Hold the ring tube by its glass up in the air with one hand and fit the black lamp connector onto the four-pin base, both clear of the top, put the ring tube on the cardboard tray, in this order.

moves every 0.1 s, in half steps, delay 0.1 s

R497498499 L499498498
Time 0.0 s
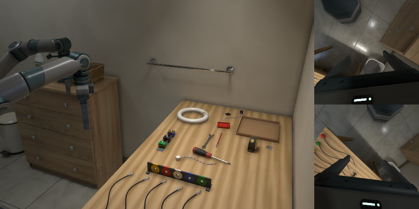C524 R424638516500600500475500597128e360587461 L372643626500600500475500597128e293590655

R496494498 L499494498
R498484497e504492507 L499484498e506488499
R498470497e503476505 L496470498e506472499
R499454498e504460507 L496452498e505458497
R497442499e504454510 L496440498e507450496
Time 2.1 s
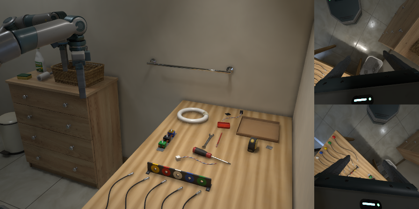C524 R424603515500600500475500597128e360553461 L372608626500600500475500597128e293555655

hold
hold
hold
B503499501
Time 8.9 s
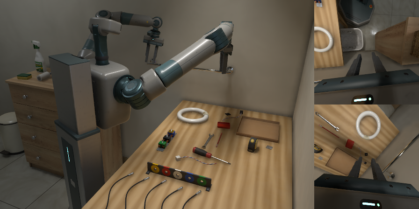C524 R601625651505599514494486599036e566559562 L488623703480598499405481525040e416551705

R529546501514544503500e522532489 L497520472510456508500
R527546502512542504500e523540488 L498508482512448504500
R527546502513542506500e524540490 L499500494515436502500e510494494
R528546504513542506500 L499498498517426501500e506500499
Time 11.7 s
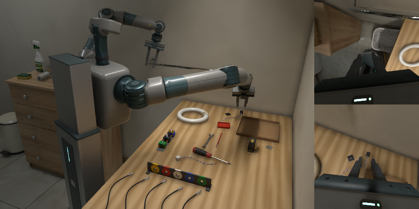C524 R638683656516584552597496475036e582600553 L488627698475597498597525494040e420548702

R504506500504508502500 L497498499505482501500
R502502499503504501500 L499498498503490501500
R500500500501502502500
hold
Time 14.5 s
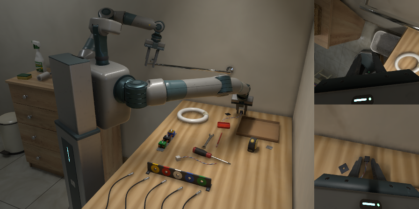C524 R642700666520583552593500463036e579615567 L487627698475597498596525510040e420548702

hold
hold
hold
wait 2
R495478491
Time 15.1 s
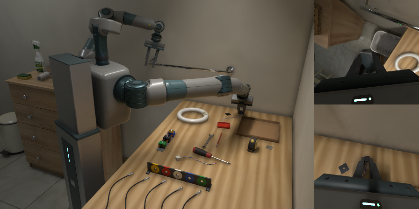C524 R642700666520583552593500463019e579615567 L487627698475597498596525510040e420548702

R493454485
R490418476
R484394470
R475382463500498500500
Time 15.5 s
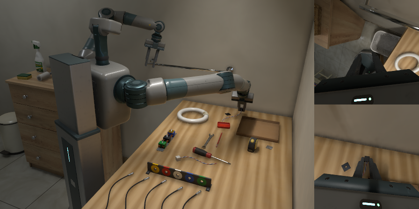C524 R641691664521583552593500463019e580609563 L488627698475597498596525510040e420548702

R467384461
R454388460
R443394460e499424437
R433396459e498438428
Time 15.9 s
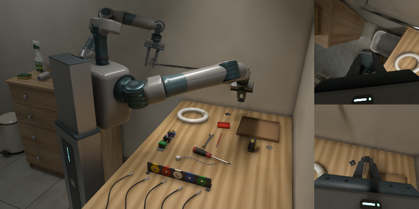C524 R635672657521583552593500464019e582593552 L488627698475597498596525510040e420548702

R428400459e495444430
R424402460e491444435
R422406461e487444440
R418408461e489460439
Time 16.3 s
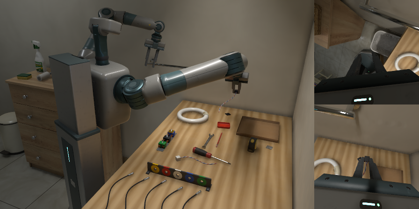C524 R623654650521583552593500464019e580581538 L488627698475597498596525510040e420548702

R418408461e488466442
R419408460
R420410462
R430420466
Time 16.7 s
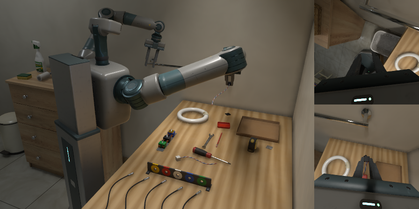C524 R608637643521583553593500464019e577571524 L488627698475597498596525510040e420548702

R440434471
R457452479
R468466487
R481480493
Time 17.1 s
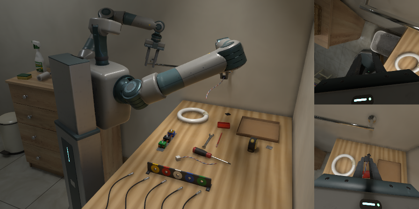C524 R600628639520583552593500464019e575567519 L487627698475597498596525510040e420548702

hold
hold
hold
hold
B499499493
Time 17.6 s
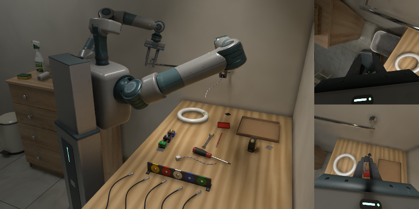C524 R599626638520583552593500464019e574566519 L488627698475597498596525510040e420548702

B498496480
B497493466
B495491455
B494489444
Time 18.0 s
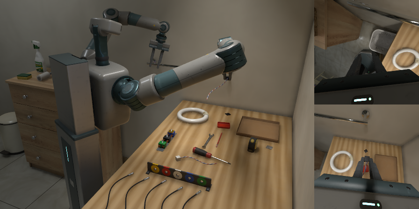C524 R606626619525583550589500455019e570566502 L501627689475597500597525501040e434548699

B493488436
B492487430
B492486427
B492486428
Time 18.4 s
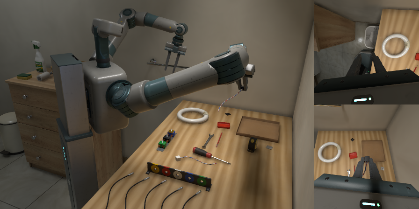C524 R614627579534583545580500440019e560566475 L523627667475597505595525484040e455548691

B493487431
R497498502499500498500 B493489436
B494490444
B495491455
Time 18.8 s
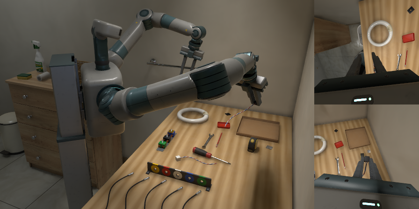C524 R614627529543583536564500424019e535566436 L545627635477597511589525463040e488548671

B497494468
B498497481
hold
hold
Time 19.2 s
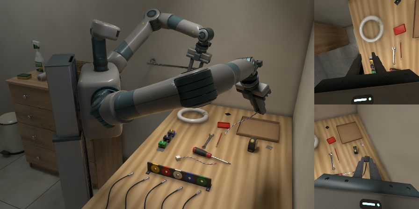C524 R612627515545583533559500419019e527566428 L550627625478597512587525457040e495548665

hold
hold
hold
L497498499
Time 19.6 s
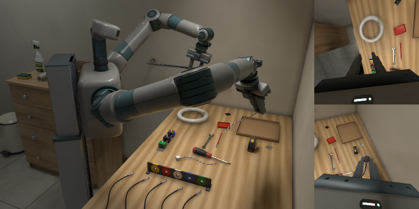C524 R612627516545583533559500419019e527566428 L550627625478597512587525457040e495548665

hold
hold
hold
hold
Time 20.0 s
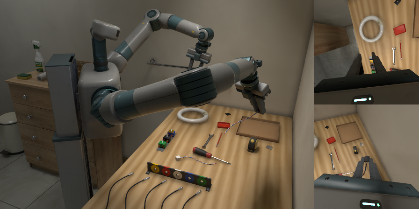C524 R612627516545583533559500419019e527566428 L550627626478597512587525457040e495548665

L498502501
L506516506
L517534513
L533560520e541558513
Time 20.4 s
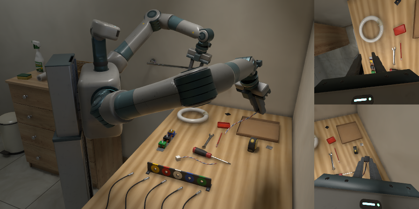C524 R612626516545583533559500419019e527566428 L551629626478597512587525457040e496548665

L544580527e549572515
L551594530
L552596531
L553596529
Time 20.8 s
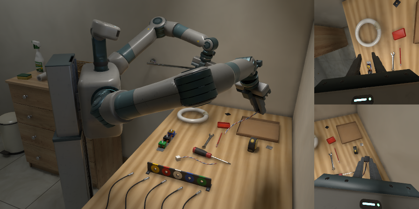C524 R612627516545583533559500419019e527566428 L559643631477597512587526457040e502558667

L553596529e549586503
L554598530e549590500
L552598531
L552598531
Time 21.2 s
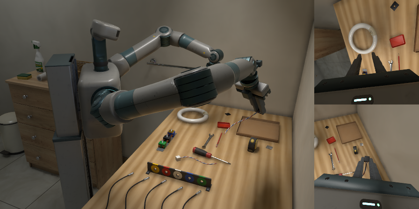C524 R612627516545583533559500419019e527566428 L569660635477597511587526457040e511572668

L551594530
L544584527
L537568522
L527550517
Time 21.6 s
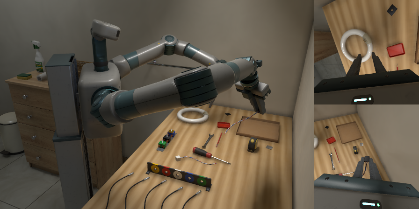C524 R612627516545583533559500419019e527566428 L578676640477597511587526457040e517584665

L519534512
L510518508
L505508504
L501502502
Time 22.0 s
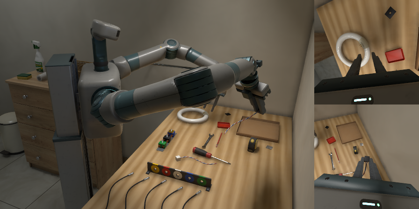C524 R612627516545583533559500419019e527566428 L581682643477597512587525457040e520590663

hold
hold
hold
L496512500
L492530502500502500500
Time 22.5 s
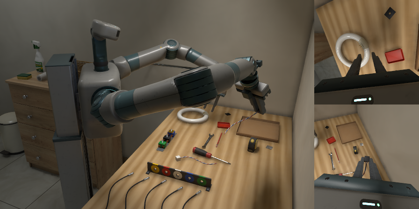C524 R612627516545583533559500419019e527566428 L581683643478597512587525457040e520590663

L487554506
L485568507
L484566508
L485556507
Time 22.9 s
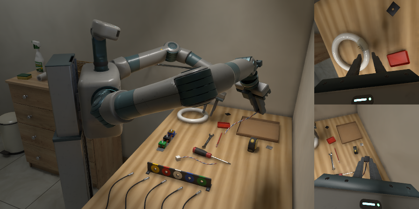C524 R612627516545583533559500419019e527566428 L580692643478597512586525456040e521594664

L490538506
L493526504
L495514503e500526504
L497508502e497524507
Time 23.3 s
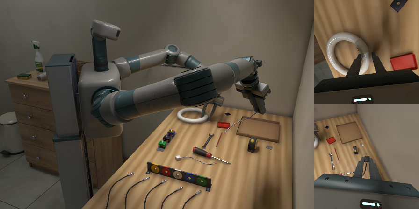C524 R612627516545583533559500419019e527566428 L578699644478597512586525456040e521599665

L496502500e500522504
Le503512498
hold
L496502500500500500460
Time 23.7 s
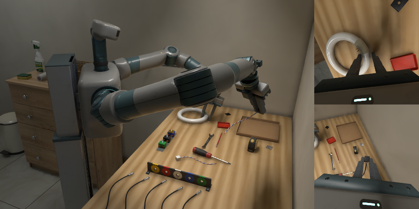C524 R612626516545583533559500419019e527566428 L578700644478597512586525456040e520601667

hold
hold
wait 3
R492498510501504506500 L498478501
R486498520506508513500 L497450502
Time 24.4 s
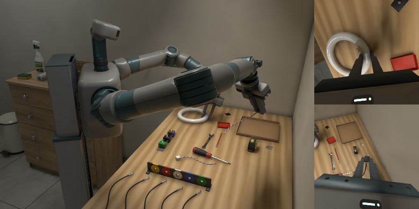C524 R612627516545583533559500419019e527565428 L578700644478597512586525456029e520601667

R479498534508514521500 L498410501500502500500
R471498541509518527500 L496386498500506500500
R469498545512520530500 L492386486498516497500
R468498548511522533500 L486404473498530492500
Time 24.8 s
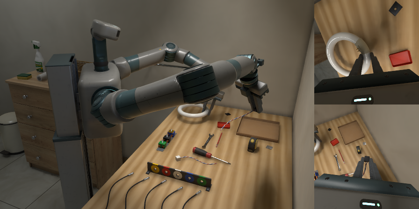C524 R609627521537587533551511415019e530564433 L578685644479597512586524454029e517591669

R469498549509522534500 L485434464498540489500
R467498550509522534500 L484458458498544489500
R469498549507524535500 L486476457501544490500
R468498548507524535500e524490555 L485484456501544490500
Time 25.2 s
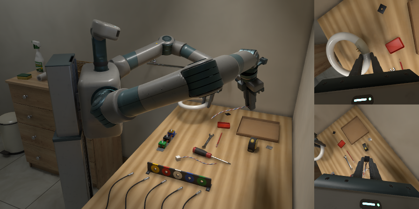C524 R604627529525590535538524410019e533563439 L576675639488598515576519438029e513585671

R468496548505524535500e525490557 L485486456503544489500
R466496549504524533500e524494555 L483486457503544489500
R466496549502524534500e525498557 L483486457504544491500
R468498548502524534500 L485486456505546492500
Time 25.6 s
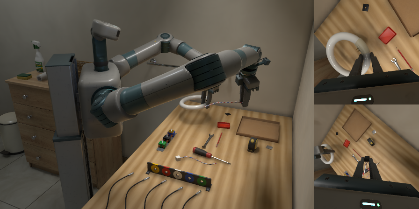C524 R599626537511593535518533407019e537561448 L574672631499598518557515420029e512582672

R468498548500524535500 L485486456506546491500
R468496548499526533500 L485486456508544490500e504478484
R468496548498526534500 L485486456510544489500
R468496548496524535500 L483484457511544491500
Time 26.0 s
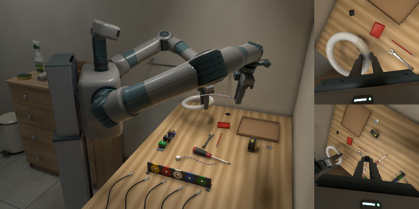C524 R594626546496594535496535406019e540560457 L571670624510597520534516407029e511578671

R468496548495524534500 L482486455514544492500
R468496548495524534500 L485486456514544492500
R468494548492524533500 L485486456514544492500
R467494546490524534500 L485484456516542492500
